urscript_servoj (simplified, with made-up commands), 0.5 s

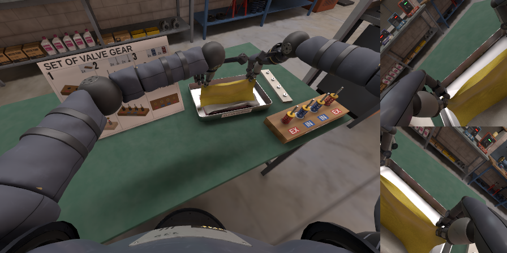R joints 92 45 -101 73 90 -43 7, 692 -264 104, 2 1 -100, 92 39 2, 0, tips 16 40 125, 22 52 126, 3 49 126, -13 47 122, -28 49 109. L joints 79 2 -80 70 40 -83 73, 642 -68 104, 1 0 -100, -100 -9 -1, 1, tips 12 -49 122, 21 -57 126, 4 -73 124, -13 -60 121, -28 -62 109. Torso joints 688. Base. Head 0 55. Camera 122 0 539, 57 0 -82, 0 -100 0
right: servoj([1.6092, 0.7875, -1.7712, 1.2803, 1.5681, -0.7487, 0.1279])
right: rq_move(255)
right: set_thumb([0.016, 0.040, 0.125])
right: set_index([0.022, 0.052, 0.126])
right: set_middle([0.003, 0.049, 0.126])
right: set_ring([-0.013, 0.047, 0.122])
right: set_little([-0.028, 0.049, 0.109])
left: servoj([1.3702, 0.0297, -1.3981, 1.2233, 0.6993, -1.4466, 1.2709])
left: rq_move(251)
left: set_thumb([0.012, -0.049, 0.122])
left: set_index([0.021, -0.057, 0.126])
left: set_middle([0.004, -0.073, 0.124])
left: set_ring([-0.013, -0.060, 0.121])
left: set_little([-0.028, -0.062, 0.109])
set_torso([0.688])
set_base([0.000, 0.000, 0.0000])
set_head([0.0017, 0.9599])

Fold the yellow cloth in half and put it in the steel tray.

right: servoj([1.5550, 0.7110, -1.7486, 1.1514, 1.6001, -0.7267, 0.0584])
right: set_thumb([0.017, 0.061, 0.117])
right: set_index([0.020, 0.039, 0.122])
right: set_middle([0.004, 0.042, 0.123])
left: servoj([1.3487, 0.0099, -1.4029, 1.1159, 0.6854, -1.3653, 1.2237])
left: rq_move(255)
left: set_thumb([0.016, -0.059, 0.118])
left: set_index([0.020, -0.045, 0.121])
left: set_middle([0.004, -0.074, 0.124])
left: set_little([-0.027, -0.063, 0.109])
set_base([0.000, 0.000, 0.0001])
set_head([0.0040, 0.9592])
